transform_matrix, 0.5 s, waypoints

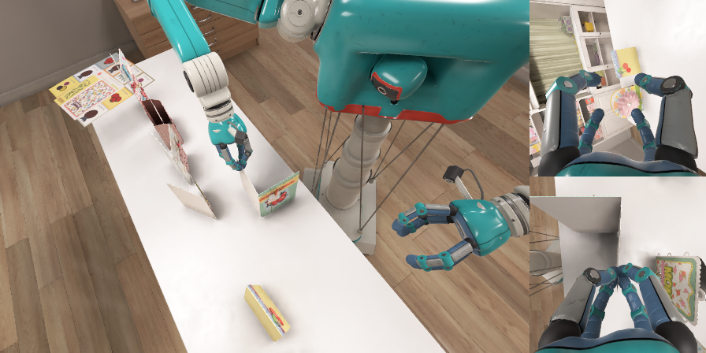R 367 -362 152, 34 27 -90, 3 -96 -28, 0, tips 0 -5 123, 7 0 123, 0 6 123, -6 0 123. L 520 -21 236, 32 -81 -49, -78 6 -62, 60, tips 0 37 123, 37 0 123, 0 -37 123, -36 0 123. Camera 678 -204 683, -47 -15 -87, -20 98 -6
right matrix: 0.940 0.027 0.340 0.367 -0.072 -0.959 0.274 -0.362 0.334 -0.282 -0.899 0.152; gripper: 0.000; thumb: 0.000 -0.005 0.123; index: 0.007 0.000 0.123; middle: 0.000 0.006 0.123; ring: -0.006 0.000 0.123
left matrix: -0.534 -0.781 0.323 0.520 -0.583 0.063 -0.810 -0.021 0.612 -0.621 -0.489 0.236; gripper: 0.060; thumb: 0.000 0.037 0.123; index: 0.037 0.000 0.123; middle: 0.000 -0.037 0.123; ring: -0.036 0.000 0.123

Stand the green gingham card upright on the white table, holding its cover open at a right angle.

right matrix: 0.940 0.026 0.341 0.367 -0.072 -0.959 0.273 -0.362 0.334 -0.281 -0.900 0.147; thumb: 0.000 0.015 0.108; index: -0.014 -0.002 0.109; middle: 0.000 -0.014 0.109; ring: 0.017 0.000 0.106
left matrix: -0.534 -0.781 0.323 0.520 -0.583 0.063 -0.810 -0.021 0.613 -0.621 -0.489 0.236; middle: 0.000 -0.036 0.123
